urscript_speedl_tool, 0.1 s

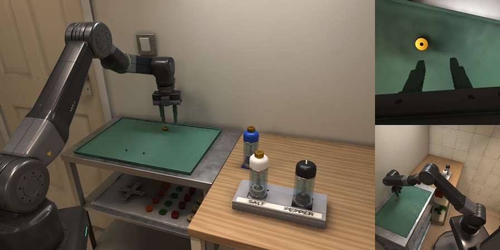R -113 534 1196, 0 100 -1, 99 0 -13, 40. Base. Camera 603, -3 43 90, 100 7 0

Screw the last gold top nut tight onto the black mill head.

speedl(in_tool([0.058, -0.062, 0.044, 0.02, -0.04, -0.13]), a=5)
rq_move(163)
set_base([0.000, 0.000, 0.00])
